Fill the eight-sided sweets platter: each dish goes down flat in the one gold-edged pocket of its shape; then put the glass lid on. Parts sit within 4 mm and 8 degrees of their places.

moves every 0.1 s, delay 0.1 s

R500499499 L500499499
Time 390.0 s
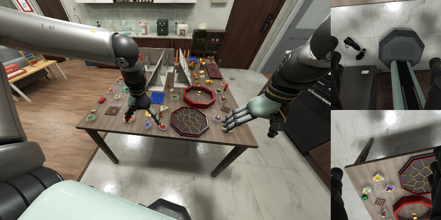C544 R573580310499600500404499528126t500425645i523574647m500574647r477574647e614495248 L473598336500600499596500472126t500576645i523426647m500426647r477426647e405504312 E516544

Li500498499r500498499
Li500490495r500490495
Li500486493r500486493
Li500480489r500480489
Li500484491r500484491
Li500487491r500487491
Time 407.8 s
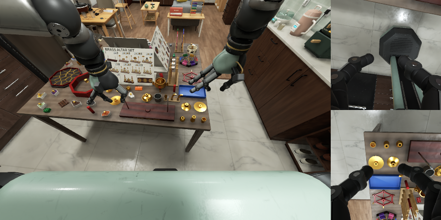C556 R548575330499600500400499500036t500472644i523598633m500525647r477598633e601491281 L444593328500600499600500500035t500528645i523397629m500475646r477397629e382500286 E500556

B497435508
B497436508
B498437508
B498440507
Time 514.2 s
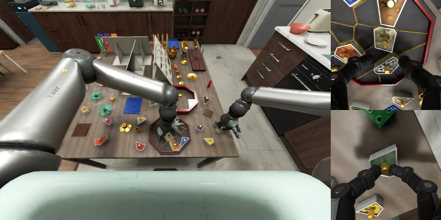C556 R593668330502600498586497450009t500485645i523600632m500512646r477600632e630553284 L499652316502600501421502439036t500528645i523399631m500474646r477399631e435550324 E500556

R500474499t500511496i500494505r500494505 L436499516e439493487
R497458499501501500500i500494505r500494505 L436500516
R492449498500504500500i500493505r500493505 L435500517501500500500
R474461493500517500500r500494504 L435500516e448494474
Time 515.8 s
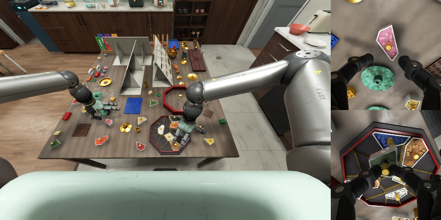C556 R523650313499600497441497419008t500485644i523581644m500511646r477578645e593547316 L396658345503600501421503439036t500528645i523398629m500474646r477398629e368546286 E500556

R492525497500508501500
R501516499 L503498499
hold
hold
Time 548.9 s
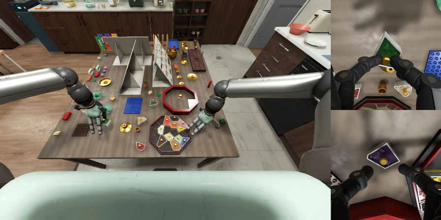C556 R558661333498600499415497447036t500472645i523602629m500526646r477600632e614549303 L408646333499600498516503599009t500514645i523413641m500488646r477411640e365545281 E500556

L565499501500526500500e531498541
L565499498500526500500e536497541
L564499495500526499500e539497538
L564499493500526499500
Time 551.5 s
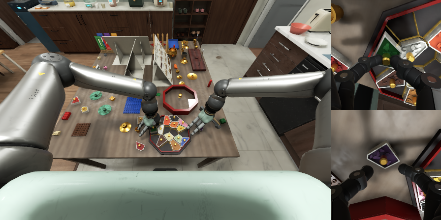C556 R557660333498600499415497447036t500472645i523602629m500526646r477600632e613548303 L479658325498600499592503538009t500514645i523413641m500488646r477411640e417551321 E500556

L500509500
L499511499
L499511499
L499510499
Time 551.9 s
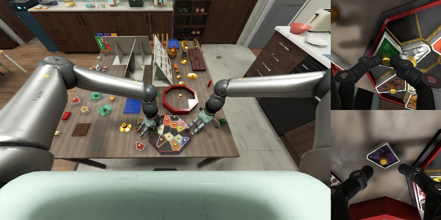C556 R557660333498600499415497447036t500472645i523602629m500526646r477600632e613548303 L479663325498600498593503538009t500514645i523413641m500488646r477411640e417554321 E500556

L499507499
L499503500
hold
hold
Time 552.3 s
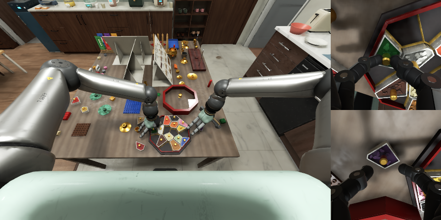C556 R557660333498600499415497447036t500472645i523602629m500526646r477600632e613548303 L479665325498600498593503538009t500514645i523413641m500488646r477411640e418556321 E500556

R501505500r500503497 L500500499m500515494r500501500
R502511500t500504500m500497500 L500501499t500495498m500507498r500501500
R501514499t500505500m500496500 Lt500501500m500500501r500499500
R500513499 Lm500499500
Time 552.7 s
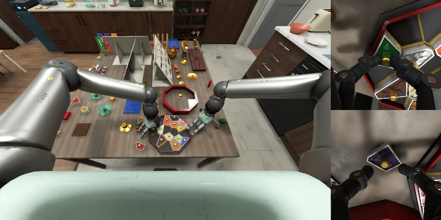C556 R558664333498600499415497447032t500474645i523602629m500524646r477599632e613551304 L479666326498600498593503538010t500515645i523413641m500487647r477412640e418556321 E500556

R500510499t500505500m500496500 Lt500501500
R500505499t500504500m500496500 L499498499t500501500m500500499
Rt500504500 L499489498t500502500m500499499
Rt500504500m500496500 L497478499t500506500i500497498m500494499r500499499
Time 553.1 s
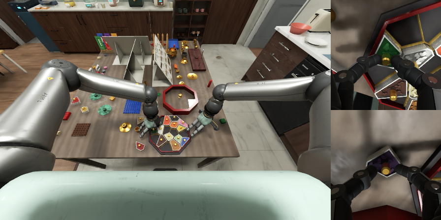C556 R558667333498600499415497447024t500479645i523602629m500521646r477599632e612552304 L479665325497600498593503538013t500516645i523413641m500486647r477411639e418556321 E500556

R499499499t500504500m500496500 L488468503501498500500t500510500i500491494m500490500r500493495
Rt500504500 L475465507501497501500t500510500i500488491m500489500r500490492
Rt500504500m500496500 L459476512501495501500i500489491m500492501r500490492
Rt500504500m500496500 L445491516502493501500r500493494
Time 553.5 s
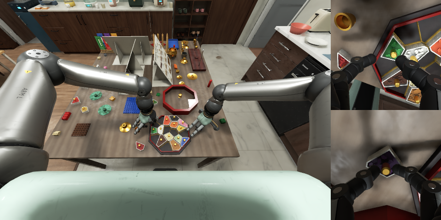C556 R558667333498600499415497447016t500483645i523602629m500517646r477599632e612552304 L472652328497600500591503540030t500525645i523405636m500477646r477404635e411548319 E500556

R499499499t500504500 L439499518502492501500i500494495r500495496e457493479
R499497499t500504500m500496500 L440500518502492501500
R500487499t500501499m500497499 L441499518503492501500
R500473499t500505498i500497503m500490496r500502499 L441499518503492501500
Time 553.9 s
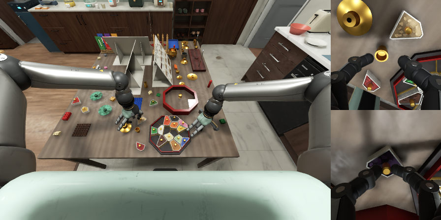C556 R558668333498600499415497447011t500486645i523602629m500515647r477599632e613553304 L447653336496600502586503551035t500527645i523397629m500474647r477398629e393545310 E500556

R498456499500499500500t500509496i500494505m500484493r500498501 L440499519502492502500
R494448499500494500500t500511495m500483492r500495504 L441499518502492502500
R482460501500480499500t500512495i500494505m500484493r500494505e488476508 L440499519503492502500
R469481501500465499500i500494505r500494505e473484520 L441499518503492502500e483499482
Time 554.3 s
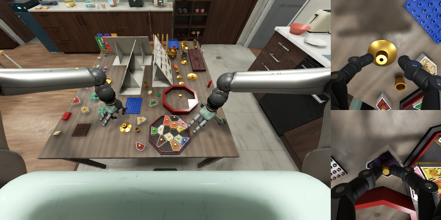C556 R556649334497600499419497441009t500486644i523597634m500512646r477597634e615544302 L421652345493600505579503561036t500527645i523397629m500474647r477398629e379545300 E500556

R461494502500458499500i500493505r500493505e465491525 L440500519502492502500e488497486
R460497503500457500500i500493505e463493524 L441499520502492502500e491498489
R461500501499457500500e462495522 L441499518502492502500e493502492
R461499500499457500500i500495503r500497502e461495520 L441498517502493502500e496502495
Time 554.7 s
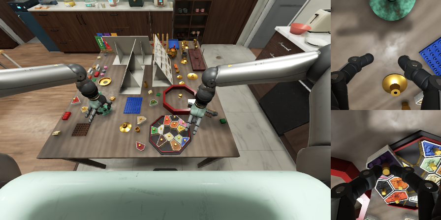C556 R540646334500600498469498405008t500486644i523590639m500512646r477589640e603538310 L395652354490599506571503570036t500527645i523397629m500474647r477398629e373544292 E500556

R462499501500457501500e460495517 L442499518503492502500
R462499501500458501500e461494514 L443499519503492503500
R462500502500457500500i500496502e458494513 L442499518502492503500
R463500502500457500500e456495511 L443499518502492503500
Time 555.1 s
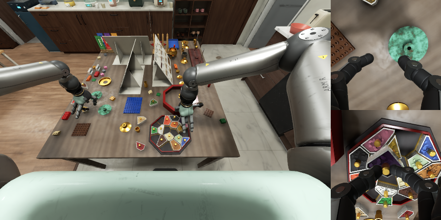C556 R523645335501600497532497405008t500486644i523586641m500512646r477587641e586535318 L369652362486599508562502578036t500527645i523397629m500474647r477398629e371545291 E500556

R463499502500458501500e458494508 L444501518502493503500
R463499501500458501500i500496502 L449507516502493502500
R462499501501457500500 L467516510501495502500e522530520
R463499501501457500500 L487522504
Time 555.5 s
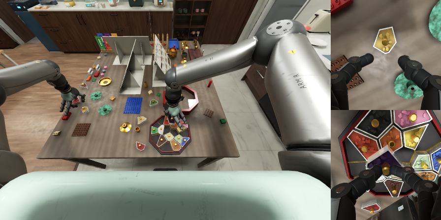C556 R506646336502600498583497444008t500486644i523582643m500512646r477587641e568533322 L346655370483598508553502585036t500527645i523397629m500474647r477398629e378550297 E500556

R462499501500457500500 L498516499
R463500501500458500500i500498501
R464507500500460501500
R469515501500464501500
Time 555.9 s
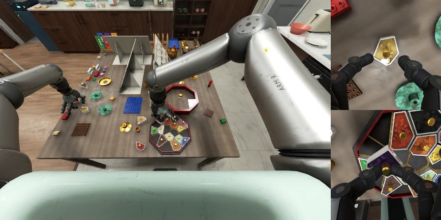C556 R489646337503600500600497504008t500486644i523580644m500512646r477587641e549530321 L344660370482598508553503585036t500527645i523397629m500474647r477398629e381557300 E500556

R482524500500478500500e477524500
R494527499e491531503
R501517499e500522503
R502505499501500501500e500509501
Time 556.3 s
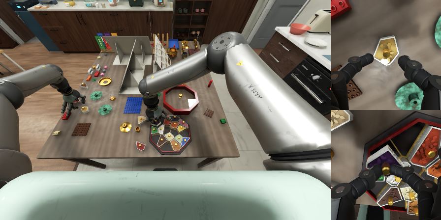C556 R482657337503600500595498531008t500486644i523579645m500512646r477587641e540539321 L344660370482598508553503585036t500527645i523397629m500474647r477398629e382557300 E500556

L501498498
R501498499500500500500
hold
hold
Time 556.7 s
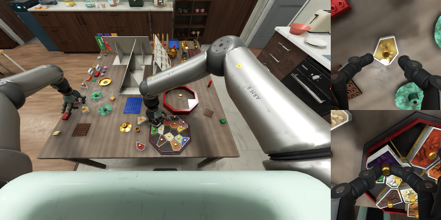C556 R482657337502600500595498531008t500486644i523579645m500512646r477587641e540541321 L344661371482598508553503585036t500527645i523397629m500474647r477398629e382557301 E500556

hold
hold
R502499498 L502497497
R503499498 L503497497
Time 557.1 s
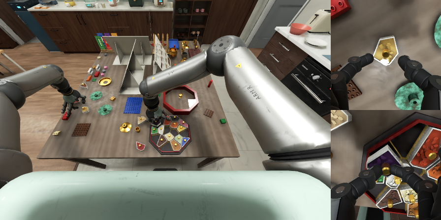C556 R482657337502600500595498531008t500486644i523579645m500512646r477587641e540541321 L344661371482598508553503585036t500527645i523397629m500474647r477398629e382557301 E500556

L503497497
hold
hold
hold
R500500499500502499500
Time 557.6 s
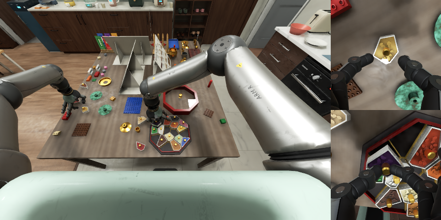C556 R483657337502600500595498531008t500486644i523579645m500512646r477587641e540540321 L344660370482598508553503585036t500527645i523397629m500474647r477398629e381556300 E500556

R499503499500505498500
R500507499
R501511499
R501512499
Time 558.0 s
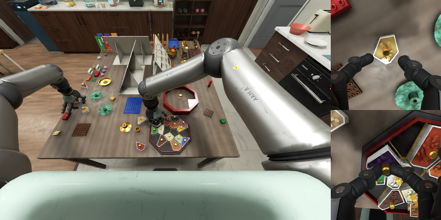C556 R483659337504600500596496527008t500486644i523579645m500512646r477587641e538542321 L344660370482598508553503585036t500527645i523397629m500474647r477398629e381556300 E500556

R501510499e497514499
R501506499e502514502
R501504499e501511501
Re499506501
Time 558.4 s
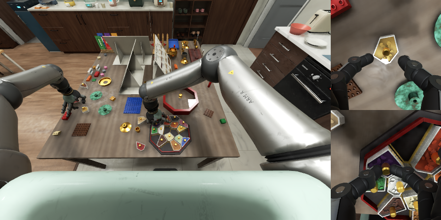C556 R483664337504600500596496527008t500486644i523579645m500512646r477587641e538547321 L345660370482598508553503585036t500527645i523397629m500474647r477398629e381556300 E500556

hold
hold
R501500499t500508497m500488495 L501508498501500500500t500499500m500502500
R502501499t500503499m500496499 L501516498t500495500m500506500
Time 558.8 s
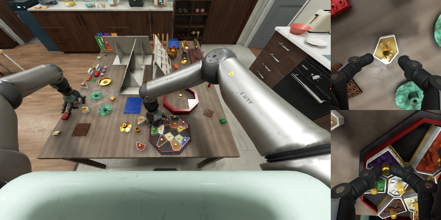C556 R482664337504600500596496527008t500486644i523579645m500512646r477587641e539548321 L344660370482598508553503585036t500527645i523397629m500474647r477398629e381556300 E500556

Rt500499500m500501500 L501518498
R501500499 L501513499t500495500m500506500
Rt500499500 L501509498t500495500m500506500
R501498499t500499500m500501500 L502504498t500495500m500506500
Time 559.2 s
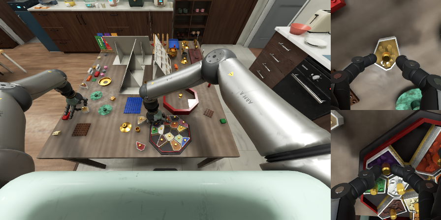C556 R483664337504600500596496527011t500485645i523579645m500514646r477587641e539549321 L344667370482598509553502585026t500523645i523397629m500480647r477398629e383561301 E500556

R501488498t500497500m500503500 L502501499t500495500m500506500
R504477499t500492500i500508496m500508500r500505497 Lt500495500m500506500
R518469502t500489500i500514492m500511500r500508494 Lt500495500m500506500
R535469505t500490500i500514492r500511492 Lt500495500m500506499
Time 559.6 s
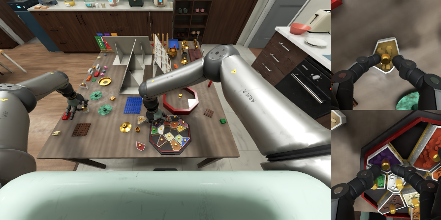C556 R483660337504600500596496527017t500482645i523580644m500517646r477587641e540545322 L344669370482598509553502585015t500518645i523397629m500486647r477398629e384563302 E500556

R551480508i500511492r500510492 Lt500499500m500502499
R561492509i500509493r500509493 Lt500496498i500501501m500508496r500502501
R565498510i500505496 Lt500492496i500504504m500515493r500505504
R565499510500500501500 L501496498t500489495i500508506m500518491r500506505
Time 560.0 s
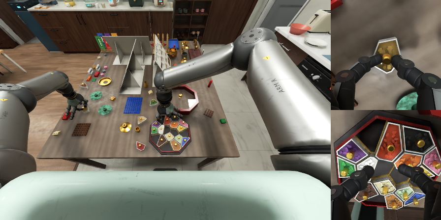C556 R503651341504600501596496527035t500473645i523594636m500526646r477598633e559537323 L344669370482598509553502585011t500517645i523398629m500488647r477398630e384563302 E500556

R565499509i500505496r500503497 L500485497i500508506m500517492r500506505
R564498509i500504496e551499488 L501471497t500489496i500506505r500506505
R565498509i500504496r500502498e551505485 L503454498i500507504r500507505
R563499510r500504497e552512482 L508444496i500507504r500507504
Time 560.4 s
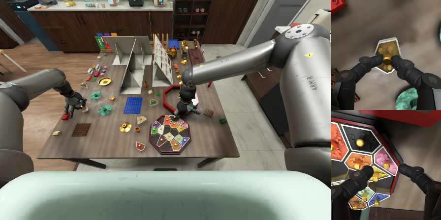C556 R530651346503600501596497527036t500472645i523599632m500526646r477600631e583534318 L344663370482598509553502585009t500516644i523405636m500489646r477405635e381559300 E500556

R551499508e539509484 L527456491i500507504r500507504
R537499505r500503497 L547476485i500507504r500507504
R520499503500500500500r500501499 L558490482i500507504r500507504
L560497482i500507504r500507504
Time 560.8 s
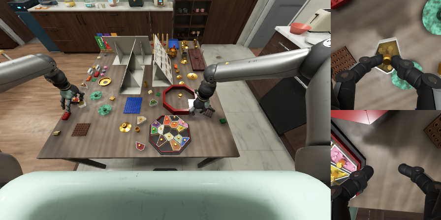C556 R552651350503600501596497527036t500472645i523598633m500526646r477603629e600537312 L354646367482598509553502585008t500515644i523413640m500489646r477413640e372546292 E500556

L561500482499499500500i500507503r500507504
L562500482e505496506
L564499482
L563499482
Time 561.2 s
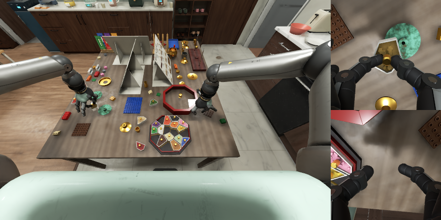C556 R554650350503600501596497527036t500472645i523598633m500526646r477603629e601537311 L381645360481598509552502585008t500515644i523422645m500489646r477421645e371544290 E500556

L562499482
L562499482
L563500481e525491525
L562499482e532489529
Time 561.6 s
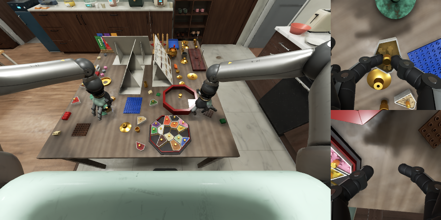C556 R554651350503600501596497527036t500472645i523598633m500526646r477603629e601537311 L408645352481598509552502585008t500515644i523423645m500489646r477422645e377544297 E500556

R501499499 L562498482e537488530
L563499481e542490530
L562499482500499500500e544491528
L562499482e551489527
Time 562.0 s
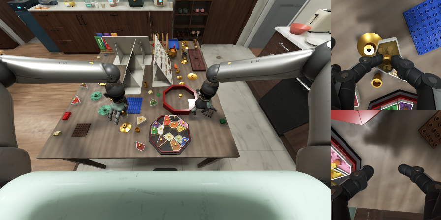C556 R554651350503600501596497527036t500472645i523598633m500526646r477603629e601537311 L434646344481598509552502585008t500515644i523423645m500489646r477422645e391539309 E500556

L562499482e552492524
L562499481e556491520
L562499481e559495517
L561499482e559497512
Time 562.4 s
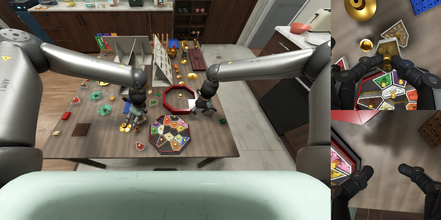C556 R554650350502600501596497527036t500472645i523598633m500526646r477603629e601537311 L461645337481598509551502586008t500515644i523423645m500489646r477422645e414535319 E500556

L561500482e562494507
L561499482500499499500e561498503
L561498482e562495497
L560502481e562498493
